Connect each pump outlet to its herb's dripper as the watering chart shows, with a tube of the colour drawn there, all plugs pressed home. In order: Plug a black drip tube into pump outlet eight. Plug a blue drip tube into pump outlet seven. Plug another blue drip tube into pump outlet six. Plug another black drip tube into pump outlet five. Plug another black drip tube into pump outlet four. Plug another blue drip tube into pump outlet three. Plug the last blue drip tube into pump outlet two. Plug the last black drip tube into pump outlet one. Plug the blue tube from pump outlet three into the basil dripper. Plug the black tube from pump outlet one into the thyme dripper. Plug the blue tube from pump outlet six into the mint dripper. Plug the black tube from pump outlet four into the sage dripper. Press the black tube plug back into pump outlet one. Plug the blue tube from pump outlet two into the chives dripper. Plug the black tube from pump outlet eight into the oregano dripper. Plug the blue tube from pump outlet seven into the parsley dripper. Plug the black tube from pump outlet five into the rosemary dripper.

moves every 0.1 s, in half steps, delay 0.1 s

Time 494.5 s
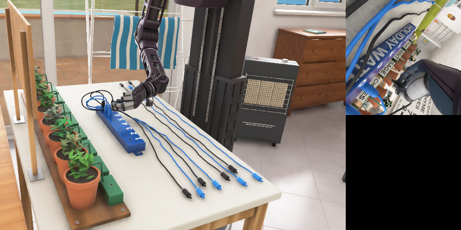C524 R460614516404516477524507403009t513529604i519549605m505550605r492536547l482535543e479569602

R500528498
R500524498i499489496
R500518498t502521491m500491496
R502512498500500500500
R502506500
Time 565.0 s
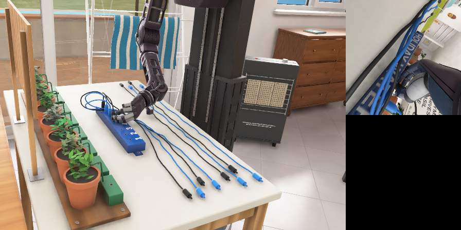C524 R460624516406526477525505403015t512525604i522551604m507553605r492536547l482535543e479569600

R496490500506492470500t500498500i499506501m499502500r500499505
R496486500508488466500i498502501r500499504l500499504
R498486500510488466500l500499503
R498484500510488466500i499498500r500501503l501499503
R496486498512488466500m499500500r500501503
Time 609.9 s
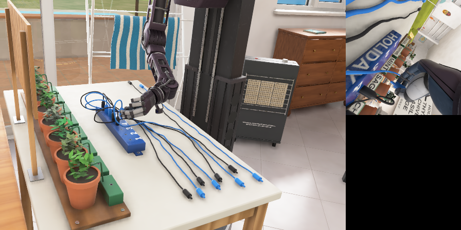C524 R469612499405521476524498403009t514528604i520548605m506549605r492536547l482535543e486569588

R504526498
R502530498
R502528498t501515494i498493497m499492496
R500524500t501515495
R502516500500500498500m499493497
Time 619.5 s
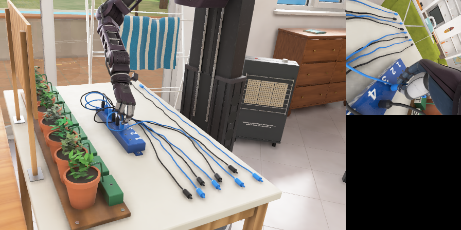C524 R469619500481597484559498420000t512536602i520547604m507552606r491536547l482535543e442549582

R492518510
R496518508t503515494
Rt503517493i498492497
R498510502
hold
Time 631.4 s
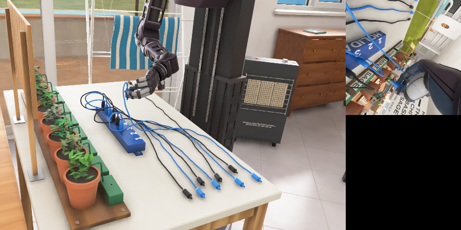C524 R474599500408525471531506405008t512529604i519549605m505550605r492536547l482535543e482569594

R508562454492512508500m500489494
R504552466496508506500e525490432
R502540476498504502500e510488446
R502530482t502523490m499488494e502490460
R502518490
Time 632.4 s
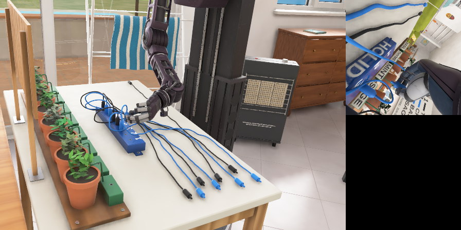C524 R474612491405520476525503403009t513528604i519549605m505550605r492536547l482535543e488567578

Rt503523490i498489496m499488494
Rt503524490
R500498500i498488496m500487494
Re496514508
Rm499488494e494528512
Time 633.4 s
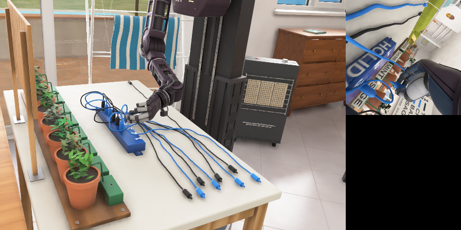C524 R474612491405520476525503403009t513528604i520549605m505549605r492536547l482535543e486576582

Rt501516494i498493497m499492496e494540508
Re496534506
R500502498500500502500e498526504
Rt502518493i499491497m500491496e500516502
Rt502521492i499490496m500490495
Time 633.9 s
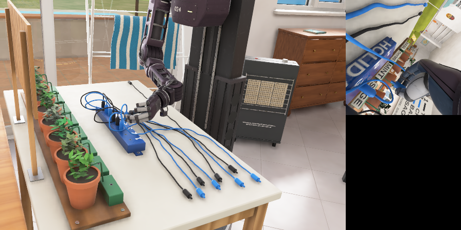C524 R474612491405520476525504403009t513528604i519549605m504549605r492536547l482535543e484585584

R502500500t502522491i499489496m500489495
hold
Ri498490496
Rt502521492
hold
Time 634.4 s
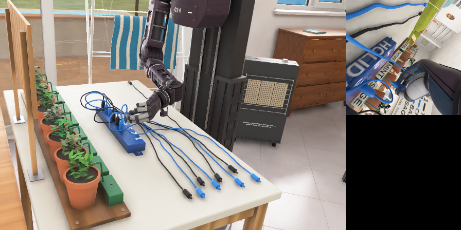C524 R474611491405520476525504403009t513528604i520549605m505549605r492536547l482535543e484586584

R500506500496500498500t501520492i498491496m500490495
R502516500490500496500t501519493i499491497m500491496
R502526502490500496500t501518493i499492497
R502530500
R500530500
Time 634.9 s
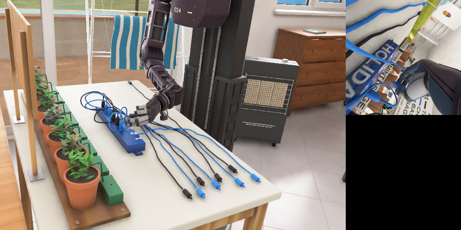C524 R474615491405520475525498403009t513528604i520549605m505549605r492536547l482535543e485586584

R500526498t501517494m499491496
R500520500
R502512500500500498500t501516494i499493497
R502506500
hold
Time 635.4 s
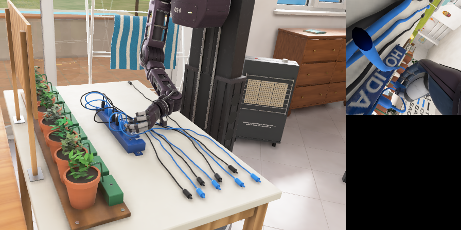C524 R475620491405521475525498403009t513528604i520549605m505549605r492536547l482535543e486586582

R500500498t501518493i498492497m500491495
R500500498t501520492i498491497m500490495
Rt502521492i498490497
Rt502522491
hold
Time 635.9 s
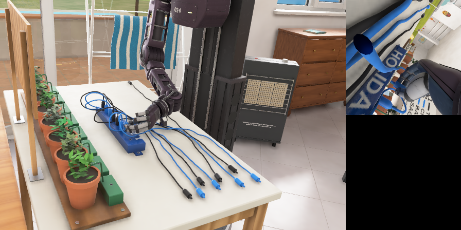C524 R474620491405521475525498403009t513528604i520549605m505549605r492536547l482535543e486586582

R502502500502500502500t501520492i498491496
R502506498504500504500t501519493i498492497
R502508498t501518494m500491496
R500506498t501517494
R500506500m499492496
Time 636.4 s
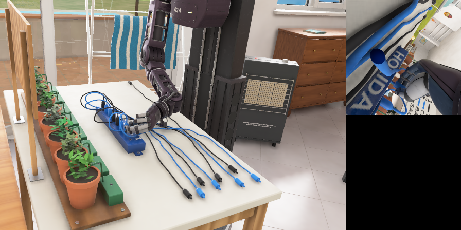C524 R475621491405520476525500403009t513528604i519549605m506549605r492536547l482535543e486586581

Rt501516494i500493497
R500504500502502500500
Rt501515495i499494498
Rt501517494i499493498
Rt502519492i498492497m500491495
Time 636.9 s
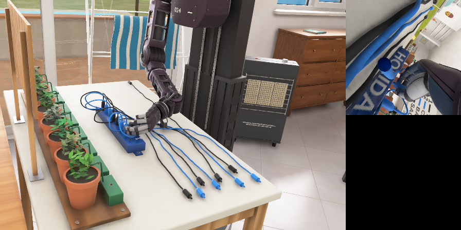C524 R475622491405520477524500403009t513528604i520549605m505549605r492536547l482535543e487585581

Rt502523490i498490496m500489494
Rt504534481i497484492m499483490
Rt505536479i497482491m499482489
R500504500t504530485i499486494m499485492
R500506500500500498500t504532483i498485493m498484491
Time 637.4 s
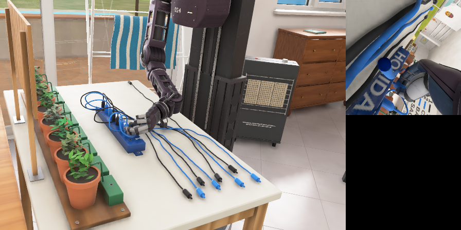C524 R475622491405520477524500403007t513529604i521548605m506549604r492536547l482535543e487585581

R500506500502500496500t505535479i495484492m500482489
R498506500502500494500t507540475i495481491m503481489
R496508500502500494500t508540474m500480488
R496510502502500494500t508539476m499480489
Rt508538477
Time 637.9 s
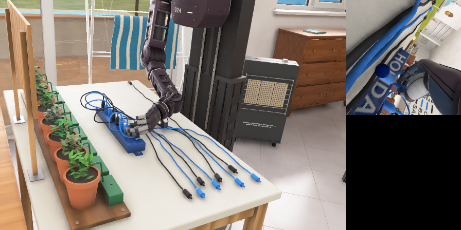C524 R475623491406524476524500403007t510530604i519548605m505550605r492536547l482535543e487586581

Rt508536479m499481490
Rt508534481i498482492
Rt508532483i498483493m499482491
Rt507531484i498484493m499483491
Rt505522491i499489496m499488494
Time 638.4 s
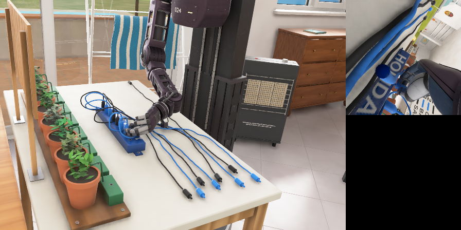C524 R475623491406525476524500403007t509530604i519548605m505550606r492536547l482535543e487586582

Rt501507498i500497499m501496498
R496502500t501500500i501500500m502500500
Rt500501500
R494502500
R494500500t504504499i500498499m501497498r500497508l501497507
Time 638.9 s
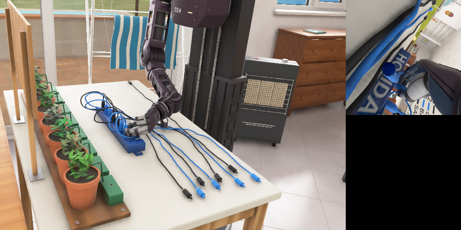C524 R475624491406525477524500403011t509527604i519550606m504552606r492536547l482535543e487586582

Rt505513497i500494498m501493497r500498507l501498506
R496500500t505520493i499489496m500490495r500499503l500499503
Rt506528487i498485494m499486493r500500498l500500498
Rt506528487
Rt505526488i497486494r500500498l501501498
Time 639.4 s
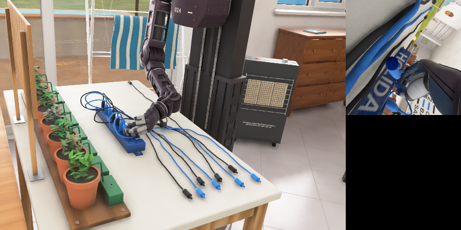C524 R474623491406525477524500403008t511530604i521550605m505551605r492534551l482533546e486586582

R498502500t505523490i497487495m499488494r500500498l501501498
Rt507534480i495481491m499482490r500500498
Rt508537478i495480491m499480489r500500498l500500498
R498504500
R496506502r499501498
R496506502502500498500t507535480i493482492m500481490l500501499
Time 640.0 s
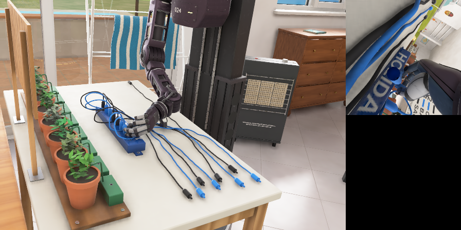C524 R474623491406525476524500403007t510530604i524548605m504550605r492534548l482534543e486586582

Rt507532483i493484493m500482491
Rt507529486i495484494m500484492r500501499
hold
Rt507528487
Rt507527488i499484494m501485493r500501500
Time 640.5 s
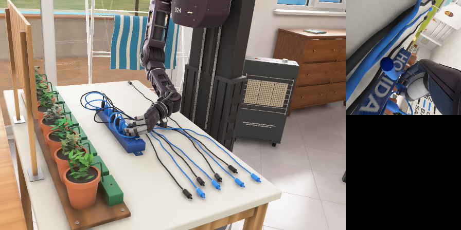C524 R474624492406526476525500403008t509530604i518550606m503550606r492535547l482535543e486586582

R496504498t507525489i499485494m501486493
Rt507524490i499486495
R496506498500500498500t506523491i499487495m502487494
Rt506522491i499488495m502488494
Rt506521492
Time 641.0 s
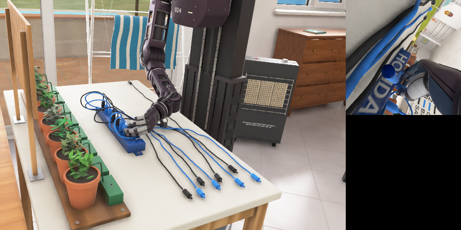C524 R474624491407526476525500403008t508530604i520549606m505550606r492536547l482535543e486586582

Rt506519493i497490496m499489495
Rt506518494i497491497
hold
Rt506519493
Ri499490496
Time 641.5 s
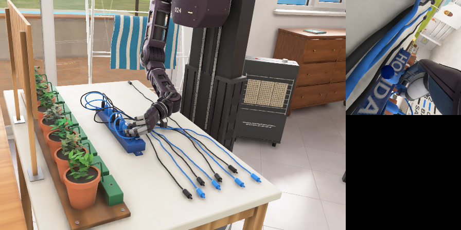C524 R474624491407527476525500403008t508529604i519549606m505550606r492536547l482535543e486586582

Rt506517494i499492497m499491496l500500501
R496502500t505507498i500498499m500497498r500500501l500498502
R496500500t505497500i500504500m500503499r500499504l500499504
Rt504495500i500506500m500504499r500498507l500499506
R496500500504498490500t504495500m500504499l500499505
R498494500506492478500t502496500i500504500
R500488502510488470500t500498500i500501500m500501500r500500502
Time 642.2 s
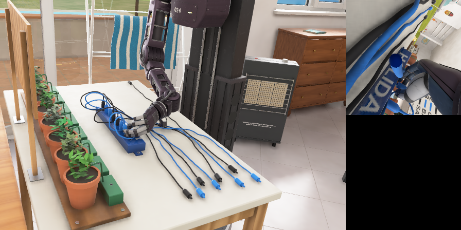C524 R474624491408531476526500403018t513524604i520555606m505555605r492534554l482533549e485586584

R498486502510488468500
R498484500510488466500t499500500
R498486500510486466500e454494512
R498486500512486466500
R496488500514486468500
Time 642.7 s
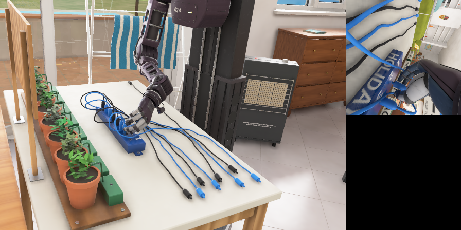C524 R474621492424558470536500407020t512523604i520555606m505555605r492534555l482532550e475585588

R496488500516488468500
R498488500516488468500
R498488500516488468500
R496488500516486468500
R496490498516486468500
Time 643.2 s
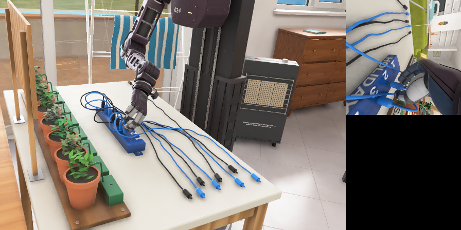C524 R473619492446580472547501412020t512523604i520555606m505555605r492534555l482532550e462580586

R496494498518488468500
R498496498520488470500
R498498498520488470500
R498498498518488472500
R498498498514492478500
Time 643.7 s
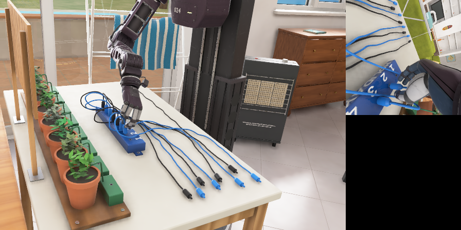C524 R473618492469593480556501417020t512523604i520555606m505555605r492534555l482532550e453575582

R500498498508494488500
R500500498504498494500
R502500500
R502500500
hold
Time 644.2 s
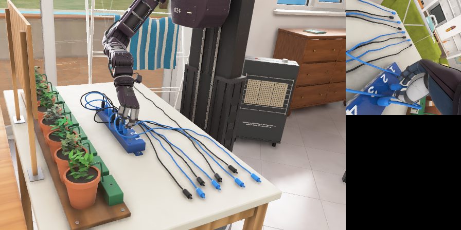C524 R473618492480597486559500419020t512523604i520555606m505555605r492534555l482532550e450572580

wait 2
R498500496t500505500i500494500m500496500
R496498494
R496498496i500494500m500495500
Rt500504500i500496499m500495500
R504500500t500504499i499496499m500499499
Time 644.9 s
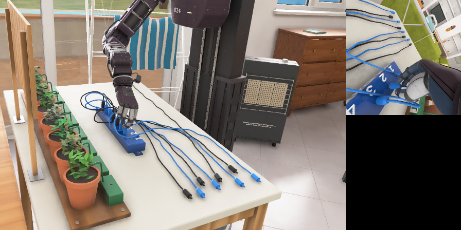C524 R472618491480597486559500419009t512528604i520549606m505550605r492534555l482532550e450571579

R506502502t501507498i499495499m500497499r500500499
R508504504t501507498i499495499r500500498l501501499
R506504504l501501498
R504508502r500500498
R502512502i499495498m500498499
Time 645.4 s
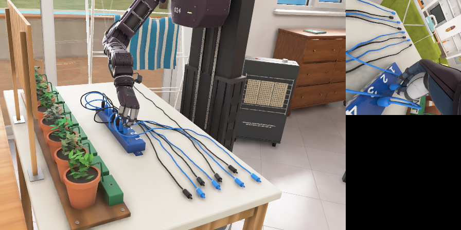C524 R473618492480597485559500419005t512531604i520547606m505548605r492534553l482533548e450572580

R502516502t501507498l500500499
R502516504t502508497i499495498m500497498r500500499
R502516502t502510497i499495498l500500499
R504516500t503511496i499494498m500495498r500500499
R504516498t503512496
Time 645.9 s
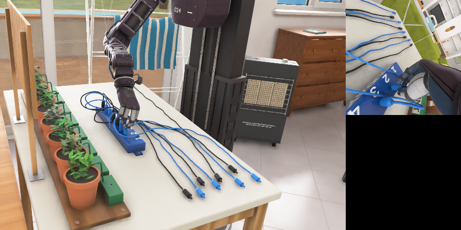C524 R473619492480597485559500419004t510531603i520545605m505549604r492534552l482533547e451572580

R502514496t504513496i498494498m500494498
R500514498t505513496i498494498m500493498
R498512500t505514495m499492497
R498512502t505515494i498493497l500500499
Rt505516494i498492497m499491496r500501499
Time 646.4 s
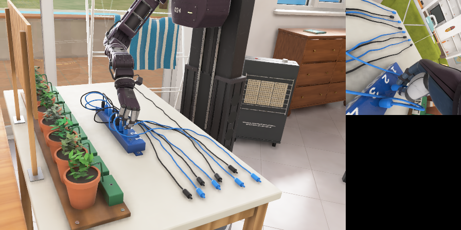C524 R473619492480597485559500419003t509532603i519545605m504550605r492534551l482533546e451572580

Rt506517494m500490496
Rt506518493i498491496m500490495r500501499l500501499
Rt506519492m500489495r500500499
Rt506520491i498490495r500500498l500501499
Rt507521491i498489495m500488494l500500499
R500512502t507522490m500487494r500501498l500500499
R500514504l500500499
R500514506t507520491m500487494l500501499
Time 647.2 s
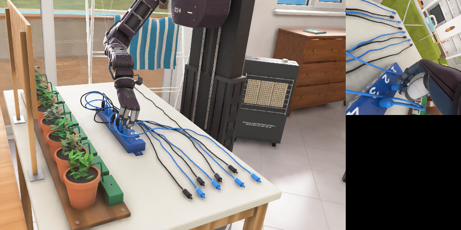C524 R473619492480597485559499419000t509534603i520543604m504550605r492535549l482534544e451572580

R502512504t506518492i497492496m500487494r499500499
Rt506515494i497494498m500488495
R502510500t505513495i498495498m500489495
R500510500t505512496m500489496
Rt505511497i499497499m500490496
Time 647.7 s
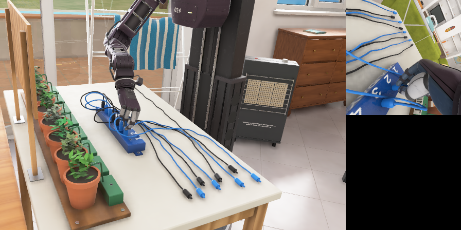C524 R474620492480597485559500419000t509534603i520541604m505551606r491536547l481535543e451572580

Rt505509497i499498499m500491497
Rt505508498m500492497
Rt505506499i499499500m500493498
Rt505505499i499500500
Rt505505499m500494498
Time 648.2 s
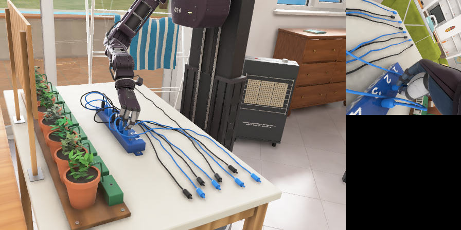C524 R474620492480597485559500419000t508533603i520541604m505551606r491536547l481535543e451572580

R500506500t505502499i500503500m500496498r500500501l500500501
R500502500t504496500i501509501m501500499r501497503l501498503
R500500498t504492501i501512502m501503500r501499504l501498505
R504496500t501491501i501512502m501504500r500499507l501499503
R516484512i500508501r500500505
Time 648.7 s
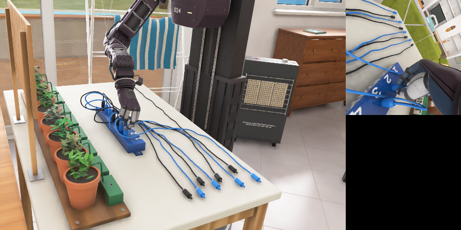C524 R474620492480597486559500419012t513528604i520551605m505553605r492534551l482533547e451572580

R528472522498498500500t500497500i500503500l500500501
R528472526488494502500
R522476526476490502500i500499500l500500501
R512478524470486502500l500500501
R506478522466484504500l500500501
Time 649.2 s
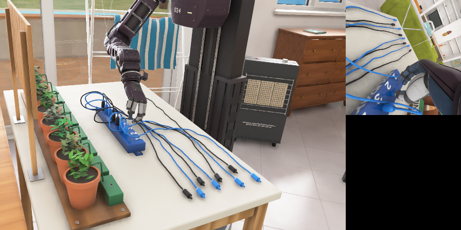C524 R479614498480595474563492423020t513524604i520555606m506555605r492534555l482533548e450574590

R504478522466482506500
R500480522466482508500
R498480520468480510500
R494480520468480514500
R492478518472478516500
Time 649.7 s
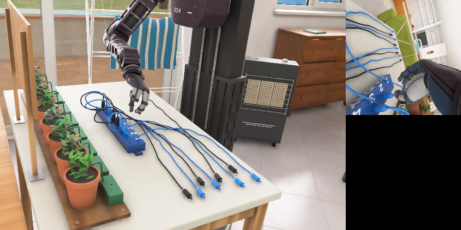C524 R479608502481581445575476439019t513523604i520555606m506555605r492534555l482533549e445571602

R490478520476478518500
R488474520480474520500
R486470520486472522500
R482468520498470522500
R482470522508470522500
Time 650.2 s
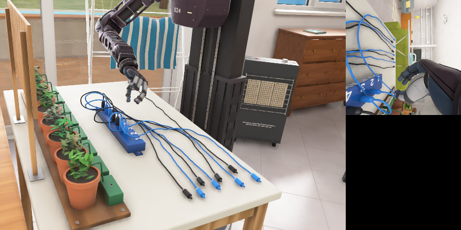C524 R475601507482567428590482461019t513523604i520555606m506555605r492534555l482533549e433558604

R484472522516470520500
R486476524522472516500
R486478524526474514500
R488478524528474514500e460384446
R490480526532474512500e472386440
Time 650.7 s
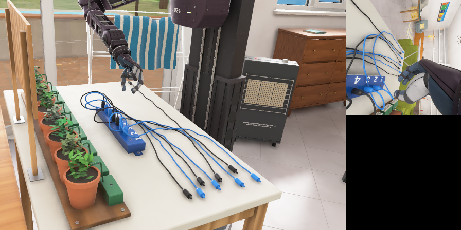C524 R471595513488573433598498480019t513523604i520555606m506555605r492534555l482533549e421539597

R490482526534476510500
R492484528534476508500
R496486530532476508500
R498488534534476506500
R500490536534476504500
